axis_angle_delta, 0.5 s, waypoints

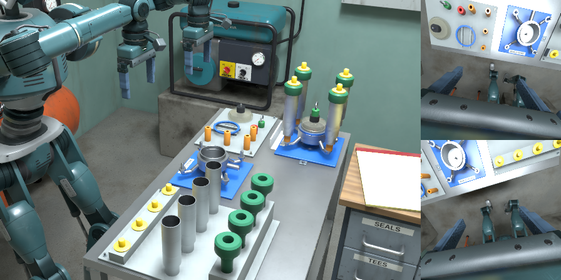R 416 26 291, 0 0 -100, 0 -100 0, 110. L 473 267 284, 0 0 -100, -1 -100 0, 110. Base. Camera 1072 -936 783, -36 79 -49, 90 43 2

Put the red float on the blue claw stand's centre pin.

right position: 0.0 0.1 0.0; rotation: -0.92 0.38 -0.07 0.1
left position: 0.0 0.1 0.0; rotation: -0.70 0.71 -0.03 0.1
base: 11.3 5.4 12.0
